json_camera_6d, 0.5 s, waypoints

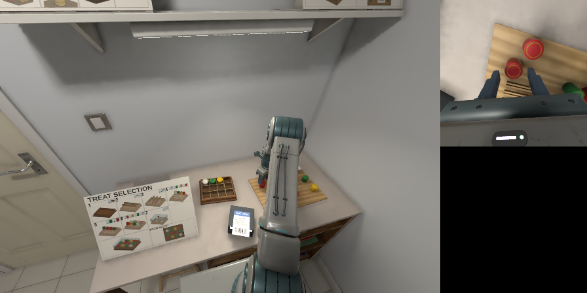R 254 196 991, 0 76 65, 78 -40 47, 50. Base. Head -14 40. Camera 856, 0 -77 -64
{"arm": {"position": [0.254, 0.196, 0.991], "rotation": [-0.622, -0.507, 0.597, 0.783, -0.404, 0.472], "gripper": 0.050}, "base": [0.000, 0.000, 0.000], "head": [-0.245, 0.698]}

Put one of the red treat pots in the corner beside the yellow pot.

{"arm": {"position": [0.254, 0.213, 1.004], "rotation": [-0.622, -0.507, 0.597, 0.783, -0.404, 0.473], "gripper": 0.050}, "base": [0.000, 0.000, 0.000], "head": [-0.246, 0.698]}
